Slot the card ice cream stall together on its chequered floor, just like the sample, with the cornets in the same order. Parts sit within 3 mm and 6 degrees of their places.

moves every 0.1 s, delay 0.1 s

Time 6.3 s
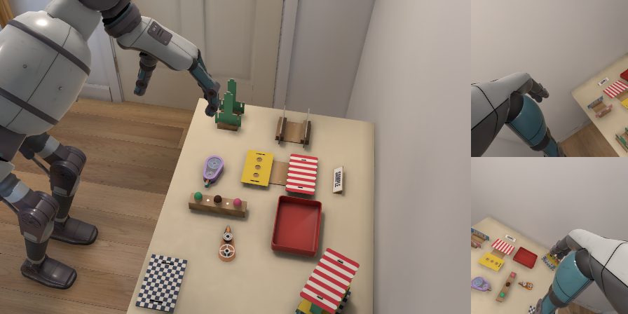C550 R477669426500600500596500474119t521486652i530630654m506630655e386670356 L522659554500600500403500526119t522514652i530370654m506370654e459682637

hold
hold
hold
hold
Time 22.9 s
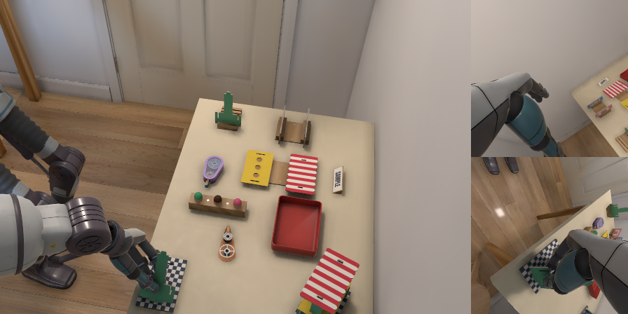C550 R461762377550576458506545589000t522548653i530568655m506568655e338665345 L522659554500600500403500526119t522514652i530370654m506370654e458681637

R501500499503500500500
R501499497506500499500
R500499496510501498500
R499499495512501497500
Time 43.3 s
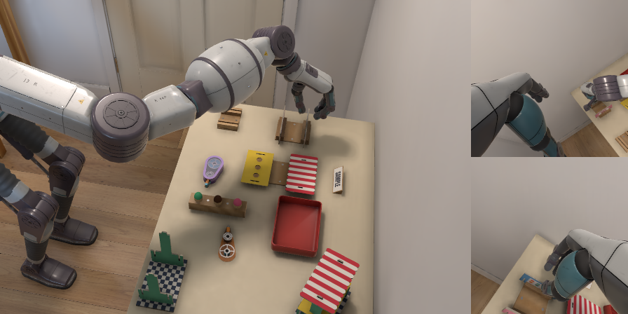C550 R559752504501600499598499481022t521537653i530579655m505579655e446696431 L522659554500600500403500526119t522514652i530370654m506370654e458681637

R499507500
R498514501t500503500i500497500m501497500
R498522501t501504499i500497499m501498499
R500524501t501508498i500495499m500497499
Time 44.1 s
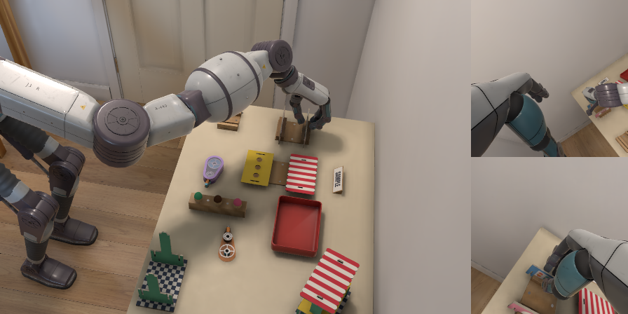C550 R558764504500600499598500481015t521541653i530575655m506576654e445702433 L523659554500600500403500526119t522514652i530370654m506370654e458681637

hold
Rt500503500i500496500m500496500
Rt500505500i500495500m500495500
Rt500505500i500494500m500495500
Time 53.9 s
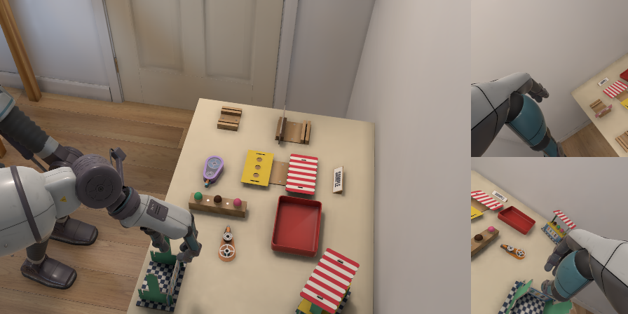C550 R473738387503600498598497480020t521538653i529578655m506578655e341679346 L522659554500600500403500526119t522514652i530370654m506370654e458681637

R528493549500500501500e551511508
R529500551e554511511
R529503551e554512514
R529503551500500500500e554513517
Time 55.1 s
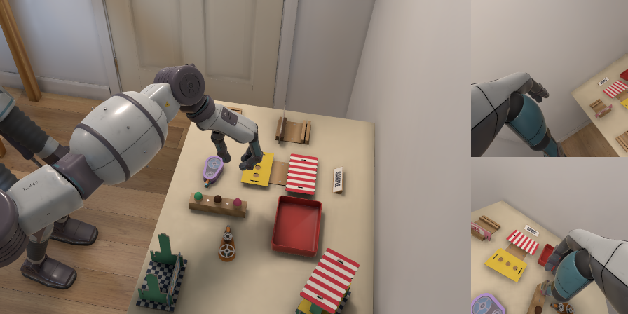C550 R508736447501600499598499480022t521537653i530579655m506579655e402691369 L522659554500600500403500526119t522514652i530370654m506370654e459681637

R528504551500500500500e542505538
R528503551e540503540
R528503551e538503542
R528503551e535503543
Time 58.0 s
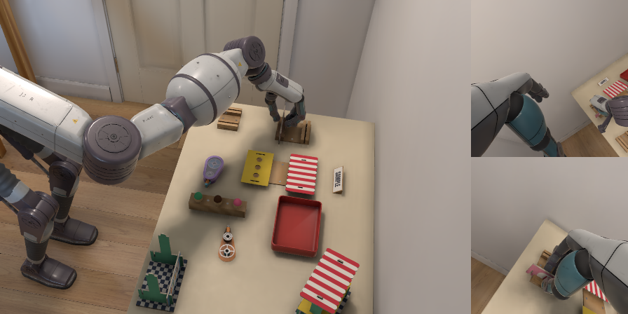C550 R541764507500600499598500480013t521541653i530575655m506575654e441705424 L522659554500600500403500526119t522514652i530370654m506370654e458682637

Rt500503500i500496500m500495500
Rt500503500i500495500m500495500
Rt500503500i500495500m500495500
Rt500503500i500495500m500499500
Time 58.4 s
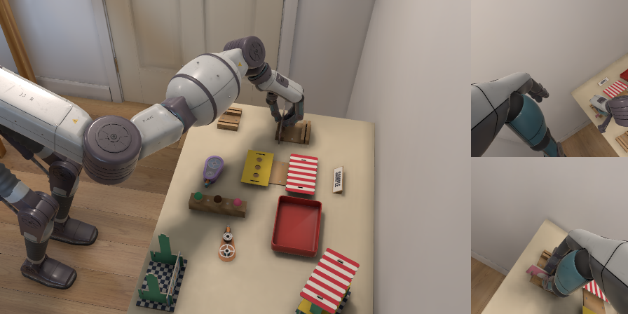C550 R541764507500600499598500480002t522546653i530569655m506568655e441705424 L522659554500600500403500526119t522514652i530370654m506370654e458682637

Rt500502499i500499499
Rt500505498i500498498m500499498
hold
Rt500506499i500496499m500497499
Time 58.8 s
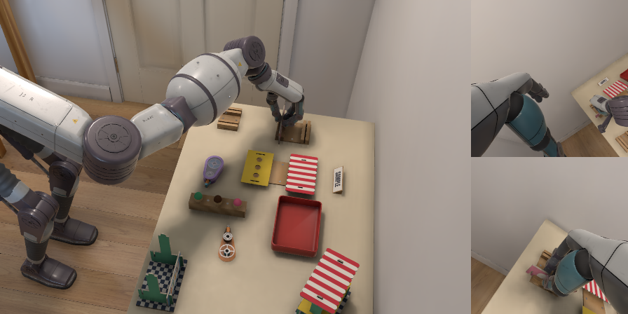C550 R541764507500600499598500480000t522547653i530567654m506568654e441705424 L522659554500600500403500526119t522514652i530370654m506370654e458682637

Rt500505499
hold
hold
R500498500
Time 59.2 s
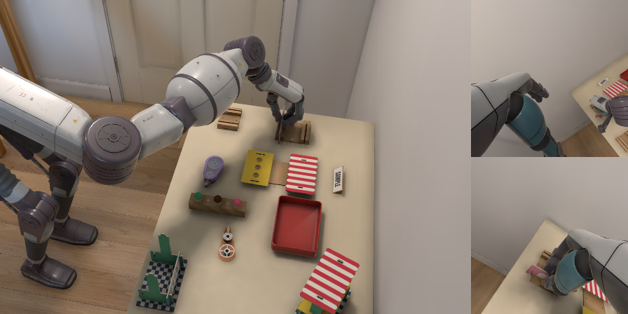C550 R541764507500600499598500480000t522547653i530567655m505567655e441705424 L522659554500600500403500526119t522514652i530370654m506370654e458682637

R500494500
R500488500
R500483500
R500475500
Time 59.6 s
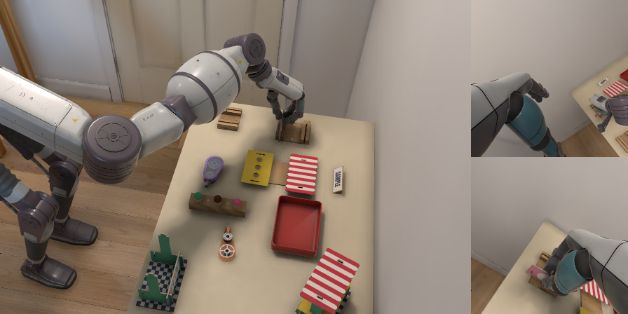C550 R541761507500600499598500480000t522547653i530567655m505567655e441704424 L522659554500600500403500526119t522514652i530370654m506370654e458682637

R499468499e503484495
R496459494e503478490
R492453488e500476484
R486455479e495480476
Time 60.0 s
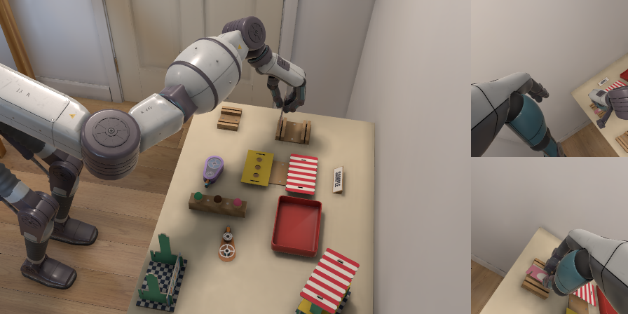C550 R540747506500600499598499480000t522547653i530567655m506567655e442698421 L523659554500600500403500526119t522514652i530370654m506370654e458682637

R480462470e489484467
R474475462e482490459
R471484457e477494456
R469492454e472497454
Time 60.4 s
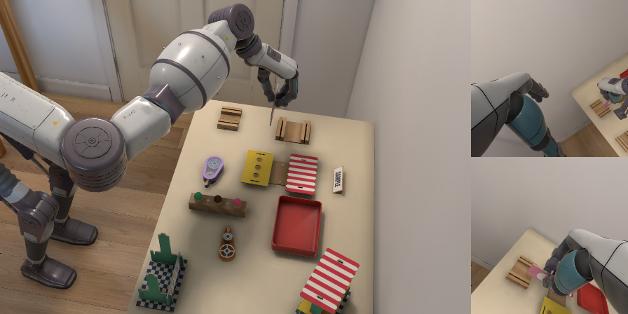C550 R532733493501600499598499480000t522547653i530567655m506567655e438692409 L522659554500600500403500526119t522514652i530370654m506370654e458682637

R469496454e469500455
R469497454e467500457
R469498454e465500458
R469497454e463498459
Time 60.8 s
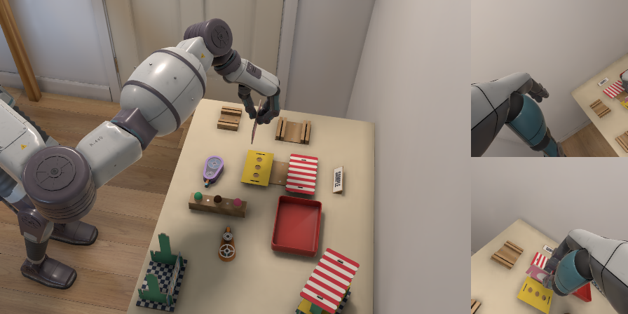C550 R520731477501600499598499480000t522547653i530567655m506567655e426691390 L522659554500600500403500526119t522514652i530370654m506370654e458682637

R469498454e461497460
R469498454501499502500e459496462
R469498454e457495464
R468497454e455494466
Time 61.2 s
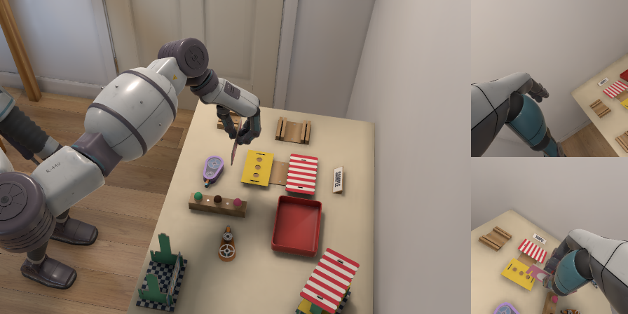C550 R506729456500600500598500481000t522547653i530567655m506567655e410690374 L522659554500600500403500526119t522514652i530370654m506370654e458682637

R469497454e454492468
R469498454
R469497455
R469497455
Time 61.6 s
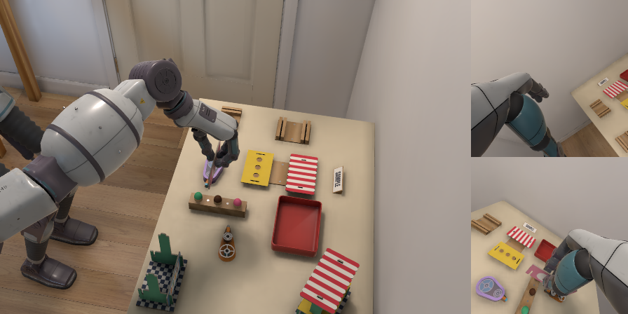C550 R493728437500600500598500481000t522547653i530567655m506567655e391688360 L522659554500600500403500526119t522514652i530370654m506370654e459682637

R469497455e447489477
R469497454e445487479
R469496454e445485482
R469498455e445486485
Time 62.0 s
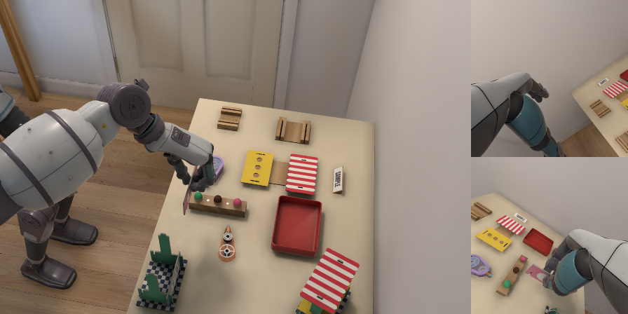C550 R480727419500600500598500481000t522547653i530567655m506567655e369684351 L522659554500600500403500526119t522514652i530370654m506370654e458681637

R469497455
R469497455
R469498455
R471501458
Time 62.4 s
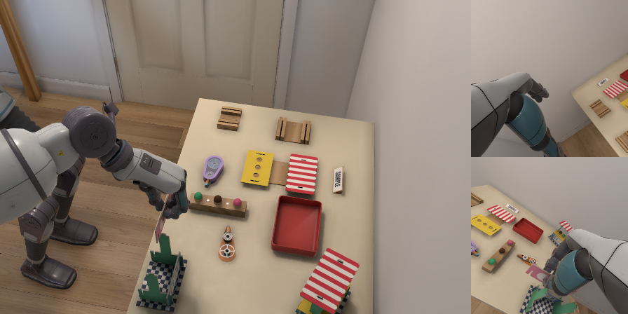C550 R467726400500600499598500481000t522547653i530567655m506567655e346678346 L522659554500600500403500526119t522514652i530370654m506370654e459682637

R475504463
R484511476
R493514489
R499511497
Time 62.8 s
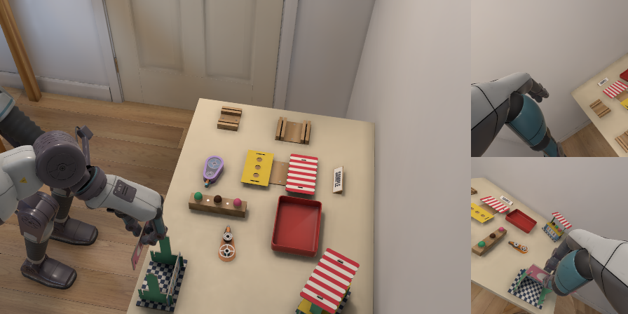C550 R458728388500600500598500481000t522547653i530567655m506567655e328673345 L522659554500600500403500526119t522514652i530370654m506370654e459682637

R500505499
hold
hold
R500509501499499499500
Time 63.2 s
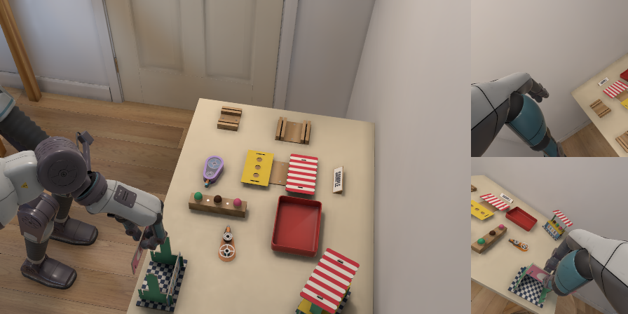C550 R458730387499600500598501481000t522547653i530567655m506567655e327673345 L523659554500600500403500526119t522514652i530370654m506370654e459682637

R500520502499499498500t501505498
R500534502499499497500
R500541501500499497500
R499539501500499498500
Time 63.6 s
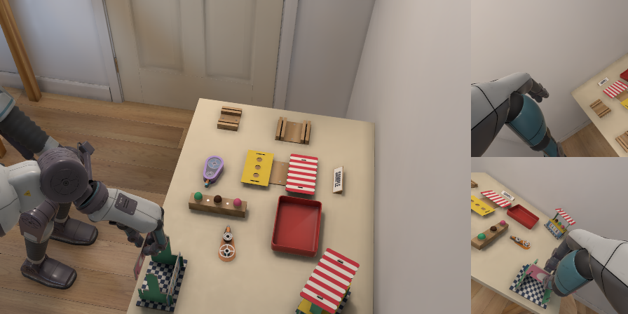C550 R458740388502600498598498483000t522547653i530567655m506567654e327675345 L522659554500600500403500526119t522514652i530370654m506370654e459682637

R499531501
R500524500e503502500
R500521500
R500515500
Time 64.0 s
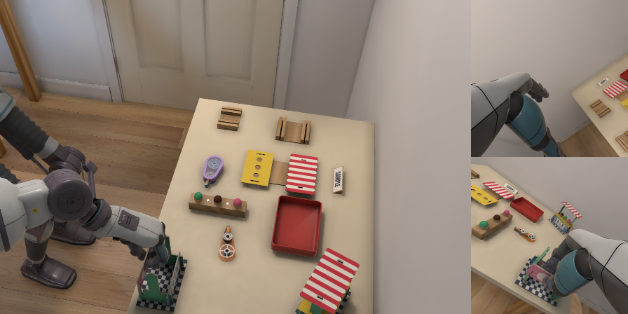C550 R458752388503600498599497483000t522547653i530567655m506567654e327677345 L522659554500600500403500526119t522514652i530370654m506370654e459682637

R499513500
R500509500
R500507500
R500506500
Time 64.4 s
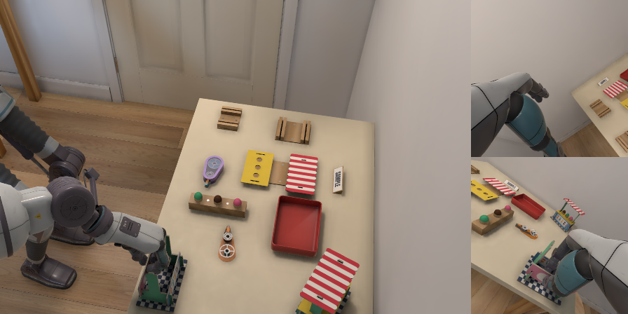C550 R458757388503600498599497483000t522547653i530567655m506567654e328678345 L522659554500600500403500526119t522514652i530370654m506370654e458682637

R500506500
R500508500
R500510500
R500510500
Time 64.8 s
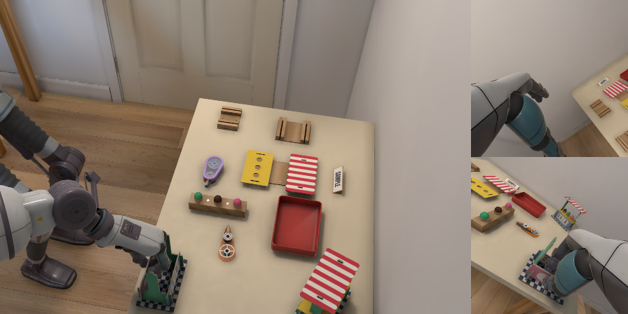C550 R458760388503600498599497483000t522547653i530567655m506567654e328679346 L522659554500600500403500526119t522514652i530370654m506370654e458682637

R500508500
R500505500
R500503500
hold
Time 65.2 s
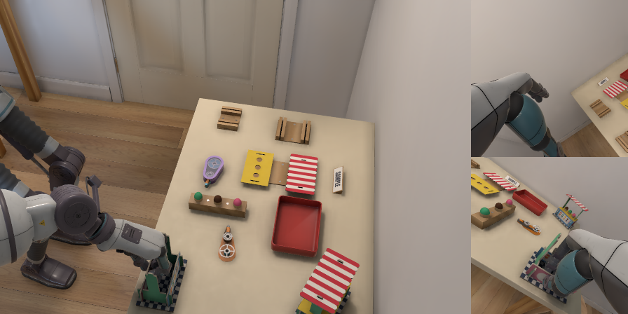C550 R458763388503600498599497483000t522547653i530567655m506567654e329680346 L522659554500600500403500526119t522514652i530370654m506370654e458682637

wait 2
Rt500503499i500498499m500499499
Rt500499500i500499500m500499500
Ri500501500m500501500
Ri500501500
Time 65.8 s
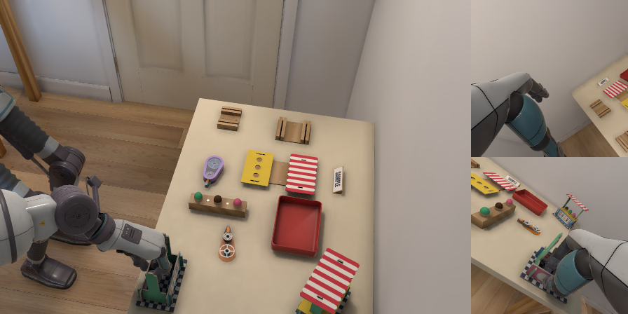C550 R458763388503600498599496483000t522546653i530567655m505567654e329680346 L522659554500600500403500526119t522514652i530370654m506370654e458682637

Rt500499500i500502500m500502500
Rm500502500
Rt500495500i500505500m500505500
Rt500492500i500509500m500509500
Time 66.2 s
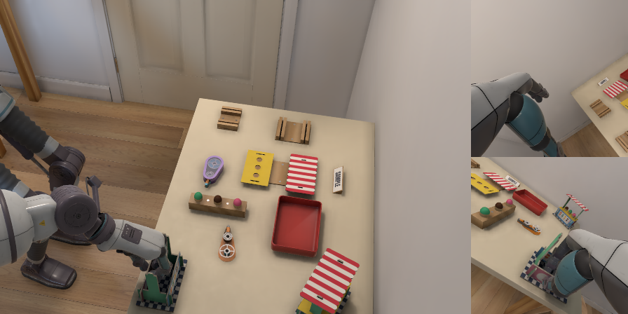C550 R458763388503600498599497483004t522545653i530569655m505569654e329680346 L522659554500600500403500526119t522514652i530370654m506370654e458682637

hold
Rt500497500
hold
hold
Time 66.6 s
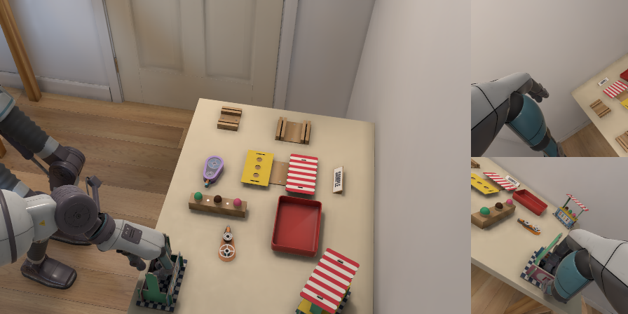C550 R458763388503600498599497483020t522538653i530578655m505578655e329680346 L522659554500600500403500526119t522514652i530370654m506370654e458682637

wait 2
R500490500
R500477500
R500461500
R501451501
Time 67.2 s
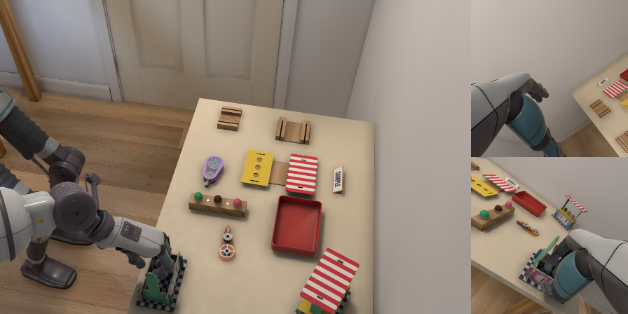C550 R458759388503600498599496483020t522538653i530578655m505578655e328679346 L523659554500600500403500526119t522514652i530370654m506370654e458682637

R503446505
R509448510t500498501i500502500m500502500
R520464523t500495501i500505500m500506500e528502499
R530483536t500492500i500509500m500509500e546511500
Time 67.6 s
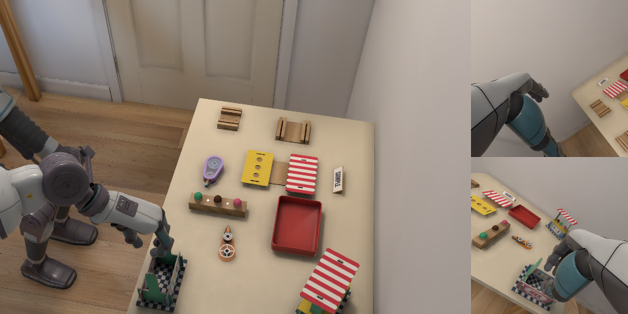C550 R459738390504600498598496483021t521537653i530578655m505578655e328675345 L522659554500600500403500526119t522514652i530370654m506370654e458682637

R536499544500501501500t500490500i500510500m500510500e558519503
R537507545500501501500t500489500i500511500m500511500e561521507
R536509545t500488500i500511500m500511500e561520511
R535509545500500501500t500488500i500511500m500511500e560520514
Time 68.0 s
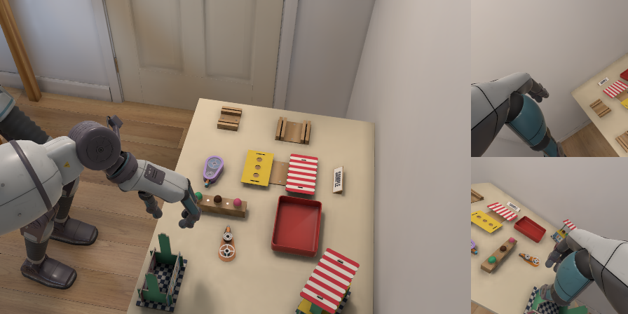C550 R473735406503600499598497482043t521527653i530590655m505590655e349682346 L523659554500600500403500526119t522514652i530370654m506370654e459682637

R535509545t500489500i500511500m500510500e558519517
R536508544500501500500t500489500i500511500m500510500e558516521
R537509544500501500500t500489500i500511500m500511500
R536509545t500491500
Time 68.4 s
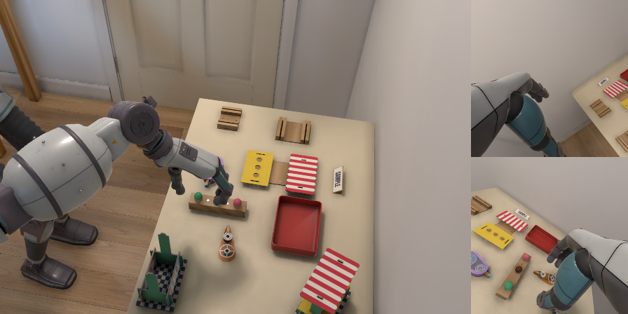C550 R485738422501600499598498482068t521514654i530603655m505602655e373689353 L522659554500600500403500526119t522514652i530370654m506370654e459681637

R536510545500500500500
R535509544e551511531
R535509545500501500500e549509533
R535508544500501500500e547508535
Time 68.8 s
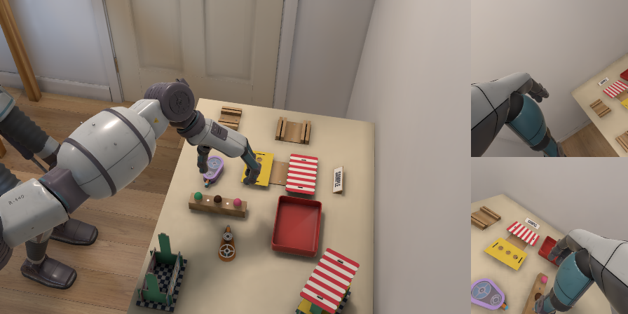C550 R502743442500600499598500481088t521504654i530612655m505612655e395695365 L522659554500600500403500526119t522514652i530370654m506370654e459682637

R536510545e543511537
R534514542500500500500e539510537
R528524535e530513533
R521532525e518517525
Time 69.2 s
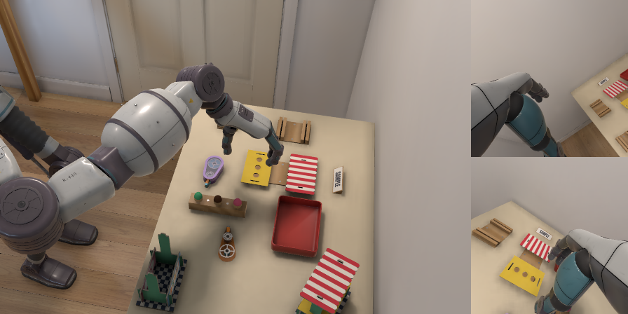C550 R517747460499600500598501480088t521503654i530612655m505612655e414699380 L522659554500600500403500526119t522514652i530370654m506370654e459681637

R510533513e507517515
R504524504e500512506
R500513499
R499505499
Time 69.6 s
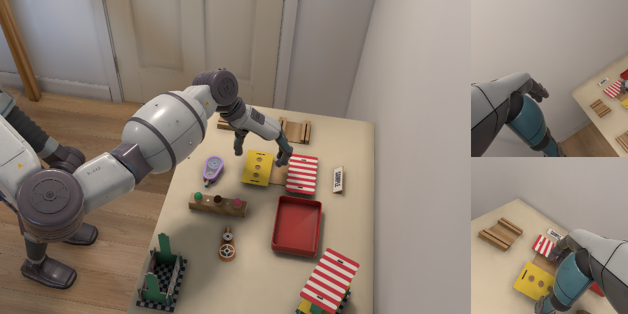C550 R523759467499600499598501480088t521503654i530612655m505612655e419705388 L523659554500600500403500526119t522514652i530370654m506370654e459682637

hold
hold
R500510501500501500500m500498500
R499519501t500504500i499497500m500497500
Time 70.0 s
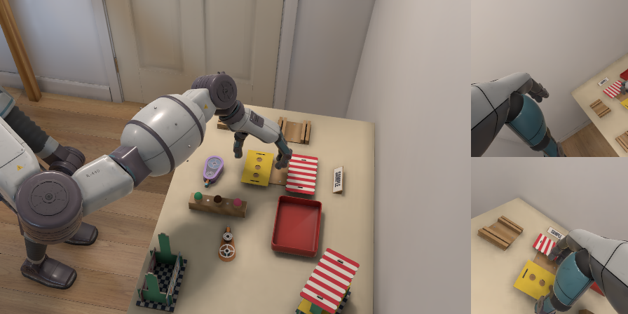C550 R523760467500600499598500480088t521503654i530612655m505612655e418705388 L522659554500600500403500526119t522514652i530370654m506370654e458682637

R499524501
R500519499t500499500i500501500m501500500
R500512500t500502500i500499500m500498500
Rt500500499i500500499m500499500
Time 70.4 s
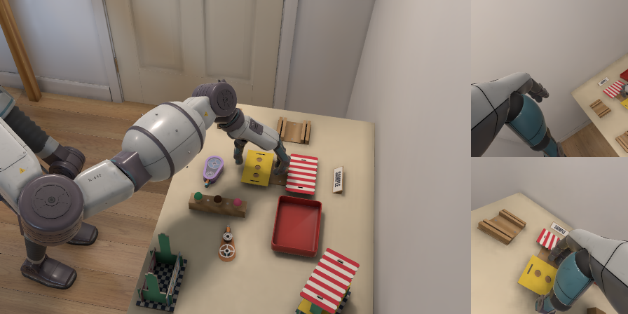C550 R522767467499600499598500479083t521506654i530609655m505609655e417710389 L522659554500600500403500526119t522514652i530370654m506370654e458682637

Rt501500500i500501500
Rt500503500i500498500m500497500
Rt500504500i500497500
hold
